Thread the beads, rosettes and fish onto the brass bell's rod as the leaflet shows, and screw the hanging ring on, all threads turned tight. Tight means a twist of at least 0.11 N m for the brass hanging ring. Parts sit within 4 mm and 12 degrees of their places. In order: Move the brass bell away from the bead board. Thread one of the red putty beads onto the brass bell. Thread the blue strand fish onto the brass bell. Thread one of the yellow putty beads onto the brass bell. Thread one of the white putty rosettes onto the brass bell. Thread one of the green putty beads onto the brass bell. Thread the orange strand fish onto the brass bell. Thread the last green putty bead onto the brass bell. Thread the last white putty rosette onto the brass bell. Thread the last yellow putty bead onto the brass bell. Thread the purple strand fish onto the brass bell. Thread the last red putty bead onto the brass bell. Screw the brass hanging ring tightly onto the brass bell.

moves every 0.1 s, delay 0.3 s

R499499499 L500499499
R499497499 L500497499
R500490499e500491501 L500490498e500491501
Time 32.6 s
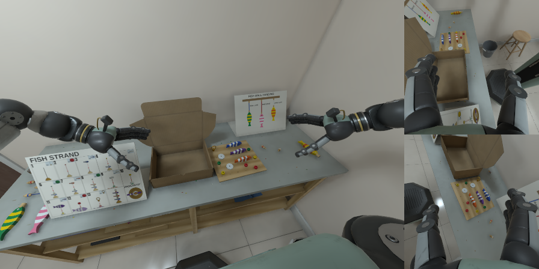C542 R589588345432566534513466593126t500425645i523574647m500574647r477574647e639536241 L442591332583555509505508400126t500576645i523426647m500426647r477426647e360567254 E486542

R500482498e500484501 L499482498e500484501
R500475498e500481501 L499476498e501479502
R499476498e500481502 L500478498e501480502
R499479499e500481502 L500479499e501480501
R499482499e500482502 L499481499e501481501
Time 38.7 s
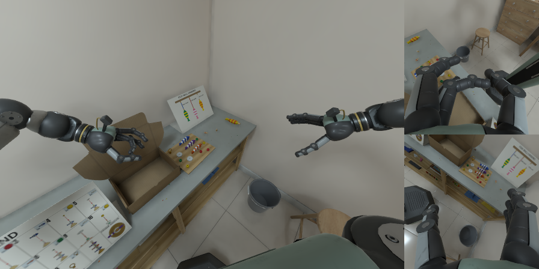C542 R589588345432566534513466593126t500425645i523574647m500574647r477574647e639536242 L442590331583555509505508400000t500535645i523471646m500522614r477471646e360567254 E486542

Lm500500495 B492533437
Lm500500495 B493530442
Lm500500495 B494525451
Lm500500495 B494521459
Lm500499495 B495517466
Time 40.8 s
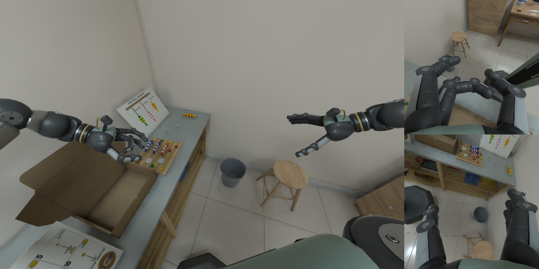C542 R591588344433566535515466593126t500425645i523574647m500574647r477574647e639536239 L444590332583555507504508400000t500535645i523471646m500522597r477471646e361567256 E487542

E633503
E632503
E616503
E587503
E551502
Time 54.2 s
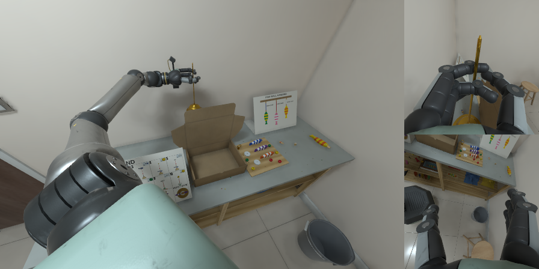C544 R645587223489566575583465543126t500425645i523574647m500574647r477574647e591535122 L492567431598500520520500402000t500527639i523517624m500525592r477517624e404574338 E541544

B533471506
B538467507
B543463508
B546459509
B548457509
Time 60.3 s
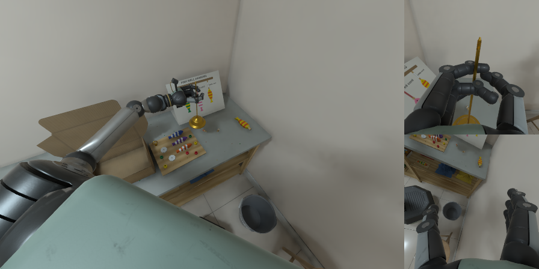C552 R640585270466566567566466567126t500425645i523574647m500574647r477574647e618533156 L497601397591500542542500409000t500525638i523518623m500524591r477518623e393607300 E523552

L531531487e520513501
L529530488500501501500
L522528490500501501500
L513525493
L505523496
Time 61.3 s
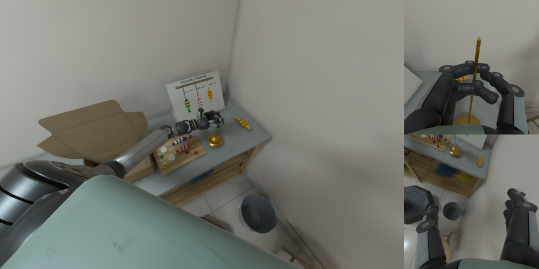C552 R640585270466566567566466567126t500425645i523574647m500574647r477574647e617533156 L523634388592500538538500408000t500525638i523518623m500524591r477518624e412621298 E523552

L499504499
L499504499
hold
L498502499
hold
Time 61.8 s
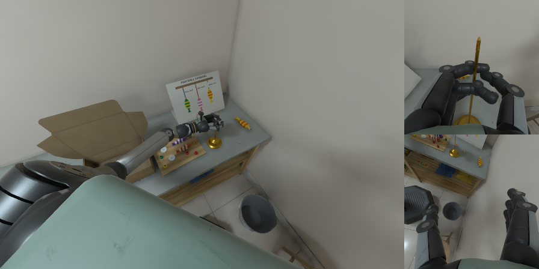C552 R640585270466566567566466567126t500425645i523574647m500574647r477574647e617533157 L523638388592499538538500408000t500525638i523518623m500525591r477518623e413622298 E523552

hold
Lt500507501i500492508r500492508
Li500491509r500490509
Li500490508m500496510r500490508
Li500489508m500496509r500489508
Li500489507m500495509r500489507
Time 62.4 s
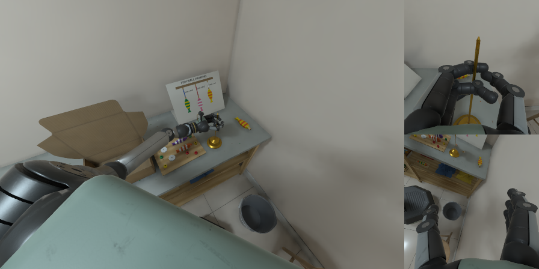C552 R640585270466566567566466567126t500425645i523574647m500574647r477574647e618533157 L523638388592500538538500408000t500529639i523512630m500523595r477512630e413622298 E523552

Li500488507r500488507
L500500500i500488506m500498502r500488506
Li500487506m500501496r500487506
Lt500503501i500487505m500503491r500487505
Lt500508503i500487504m500504490r500487504
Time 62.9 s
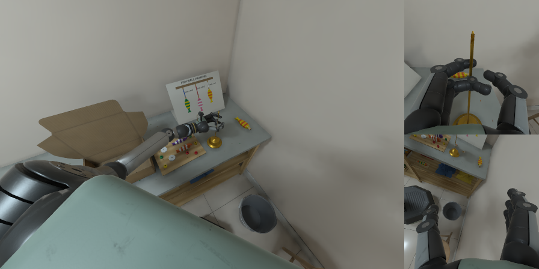C552 R640585270466566567566466567126t500425645i523574647m500574647r477574647e618533157 L523639388592501538538500408000t500532641i523496640m500519603r477496640e413622298 E523552

Lt500509504i500486504m500503491r500486504
Li500489503m500504493r500489503
Lm500503499
L498500499i500496500m500501505r500496500
L490500496i500497499m500498506r500497499
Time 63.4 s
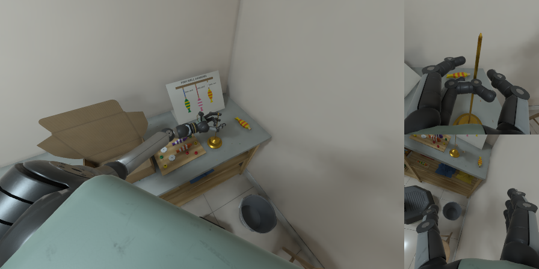C552 R640585270466566567566466567126t500425645i523574647m500574647r477574647e618533157 L524639388592500538538500408001t500541644i523476647m500523591r477476647e413622298 E523552

L482499493m500497505
L478497492
L477496491501501499500i500499500r500499500
L475494490r500499500
L475491490500500500500i500499500
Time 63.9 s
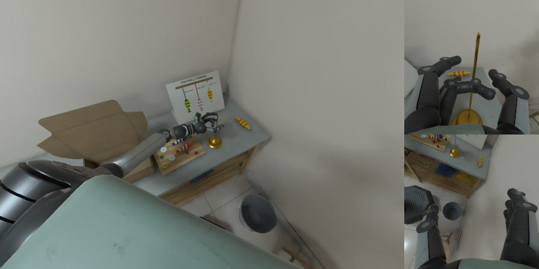C552 R640585270466566567566466567126t500425645i523574647m500574647r477574647e618533157 L519639386592501538538500408002t500543645i523472647m500522596r477472647e410621296 E523552

L480492492
L487494494
L493497497
L497498499
L498499499
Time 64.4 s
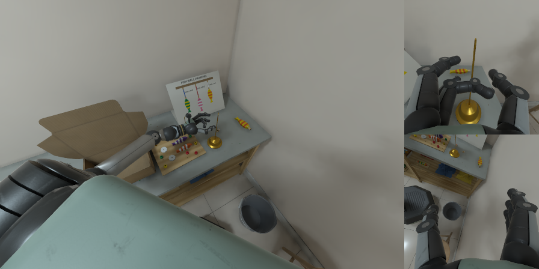C552 R640585270466566567566466567126t500425645i523574647m500574647r477574647e618533157 L507636381592500538538500408003t500543645i523471647m500522597r477471647e399618290 E523552

hold
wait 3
L499500500
L498500501
L497500501
hold
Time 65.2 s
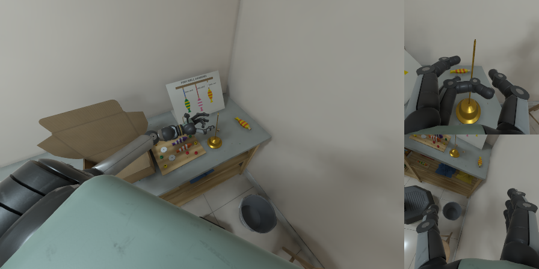C552 R640585270466566567566466567126t500425645i523574647m500574647r477574647e618533157 L506635381593500538538500407003t500543645i523471647m500522597r477471647e398618289 E523552

hold
Lt500498500i500497500m500500504r500501500
Lt500483500i500486501m500496509r500506502
Lt500486502i500486501m500495510r500514497
Lt500486501i500486500m500495509r500514496
Lt500486500i500485499m500494509r500514496
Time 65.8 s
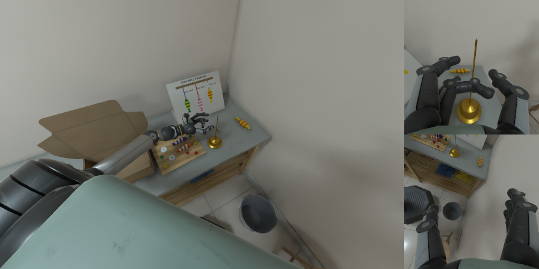C552 R640585270466566567566466567126t500425645i523574647m500574647r477574647e618533157 L506635381593500538538500407002t500542645i523469647m500522599r477472647e398618290 E523552

Lt500485499i500485499m500493509r500513495
Lt500486499i500486498m500493509r500513494
Lt500491499i500489499m500492508r500512494
Li500491499m500492508r500512493
Li500494500m500492508r500511493
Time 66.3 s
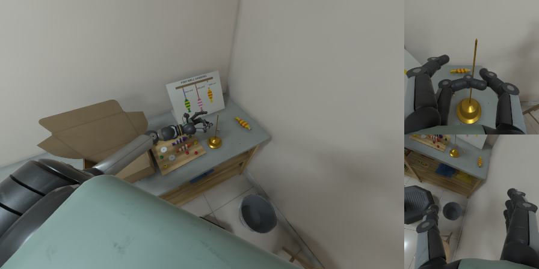C552 R640585270466566567566466567126t500425645i523574647m500574647r477574647e618533157 L506635381593500538538500407000t500520646i523446647m500513614r477492642e398618290 E523552

Li500494499m500491508r500511492
Li500494499m500491507r500510492
Li500495499m500490507r500510491
L499498498500499500500i500495500m500490507r500509491e497497501
L496492491497495504500i500496500m500489506r500508491e488494491
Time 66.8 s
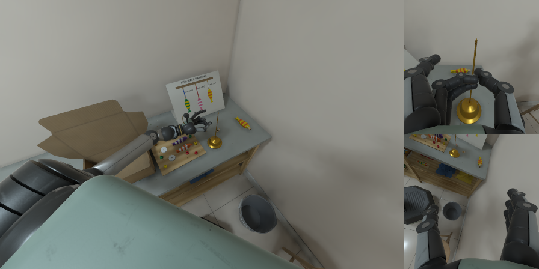C552 R640585270466566567566466567126t500425645i523574647m500574647r477574647e618533157 L506635381593500538538500407000t500514645i523434646m500503624r477507633e398618290 E523552

L490486483493490509500i500496499m500489506r500506493e479493479
L481486476489483511500i500495499m500489505r500503494e474491469
L474489472487478512500i500495499m500492504r500502495e474490464
L472495473486477510500i500495499m500494504r500501495
L472500476486475508500i500495498m500495503r500501495
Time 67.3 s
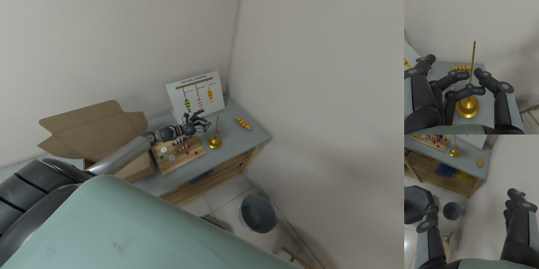C552 R640585270466566567566466567126t500425645i523574647m500574647r477574647e618533157 L503632377587512548548497412010t500513645i523426645m500486635r477521619e390614281 E523552

L474503480485474507500i500495498m500496503r500501495
L475504481484475506500i500495498m500496503r500500495
L476504483484475505500m500496503r500500496
L478504485484475504500m500496503r500500496e520518489
L481504487485478504500m500496502r500500495e521517496
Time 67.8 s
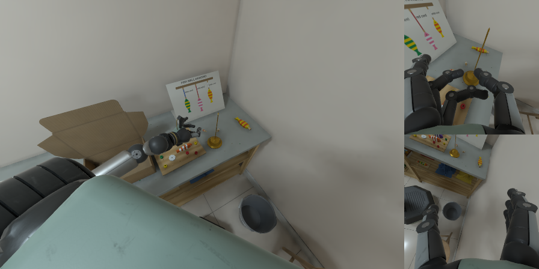C552 R640585270466566567566466567126t500425645i523574647m500574647r477574647e618533158 L489632365558539571580489441018t500513645i523419643m500477640r477523612e385613267 E523552

L486503490488483504500m500496502e507505518
L489503491489485503500m500496502r500500496e484479555
L485506489486482505500m500496502r500500496e479464576
L479507488484478507500r500499496e497477561
L481506488485478507500r500499496e517502532
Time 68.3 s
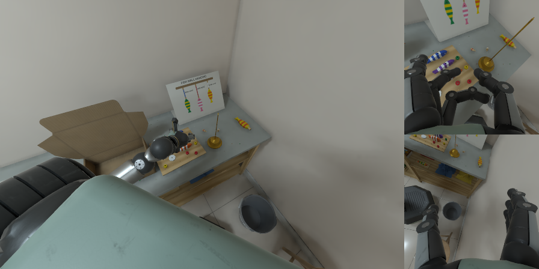C552 R640585270466566567566466567126t500425645i523574647m500574647r477574647e618533158 L477634357522564574598484485025t500513645i523415642m500471645r477523604e388616272 E523552

L486504487486479507500r500499496
L491503489489485506500
L495502493493491504500r500500499
L496501497496495503500
L497500499498497502500
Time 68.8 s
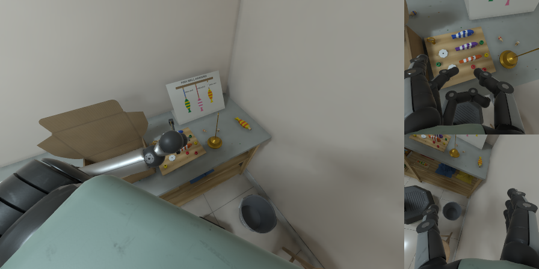C552 R640585270466566567566466567126t500425645i523574647m500574647r477574647e618533157 L468638349489582556597496525028t500513645i523415642m500468646r477522598e393613290 E523552

hold
hold
hold
L502509504501503500500
L504520509502506500500
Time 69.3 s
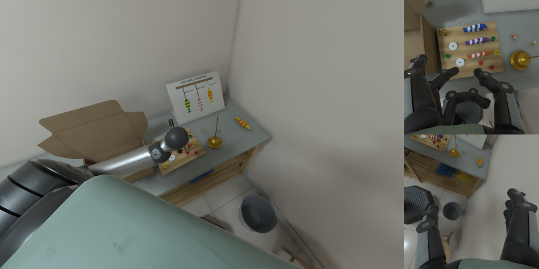C552 R640585270466566567566466567126t500425645i523574647m500574647r477574647e618533157 L467638347482585550595501532028t500513645i523415642m500468646r477522597e395615292 E523552

L505530515503509500500
L507537519504512500500
L508541519503513500500
L509540517502513500500
L509536513502511500500
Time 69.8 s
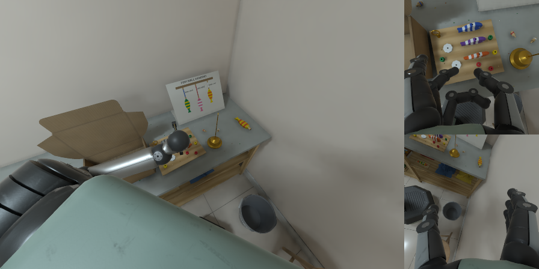C552 R640585270466566567566466567126t500425645i523574647m500574647r477574647e618533157 L469648353487583555598501522028t500513645i523415642m500467646r477522597e394615289 E523552

L508528509502509499500
L506519505501507499500
L504511502500504499500
L501505501500502500500
L500503500
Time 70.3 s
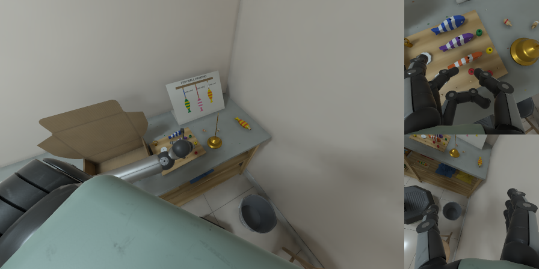C552 R640585270466566567566466567126t500425645i523574647m500574647r477574647e618533157 L474666360497581559600502503028t500513645i523415642m500467646r477522597e397620283 E523552

hold
L499500500
hold
hold
Li500493496
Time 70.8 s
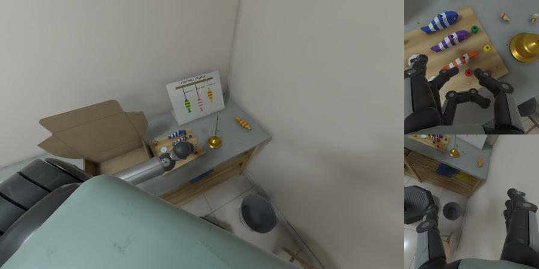C552 R640585270466566567566466567126t500425645i523574647m500574647r477574647e618533157 L476670361499581559600502499028t500513645i523415642m500467646r477522597e399622280 E523552

Li500488492
Li500488492
Li500489492
Li500491493
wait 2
Li500498498
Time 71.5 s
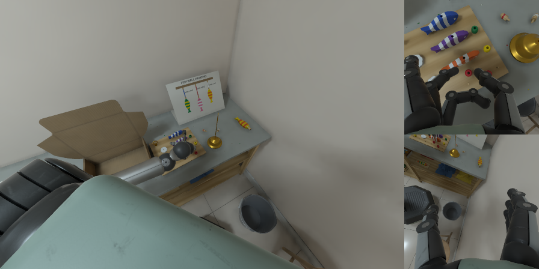C552 R640585270466566567566466567126t500425645i523574647m500574647r477574647e618533157 L476670361499581559600502499028t500513645i523400632m500467646r477522597e399622280 E523552

Li500498498
Li500498498
hold
Li500498498
L499501500i500498498
L500510499i500498498
L500519499i500498498
L500522499i500498498
L500521499e500499504
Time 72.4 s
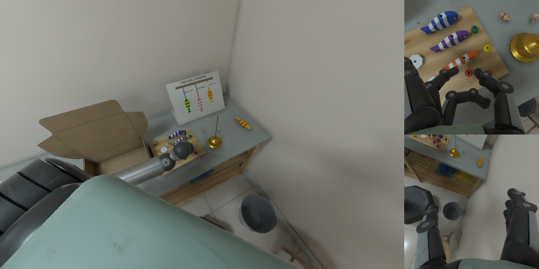C552 R640585270466566567566466567126t500425645i523574647m500574647r477574647e618533157 L476672361499581559600502499028t500513645i523395627m500467646r477522597e399622281 E523552

L499519499
L499515500
L499511499
L499507499
L499506499
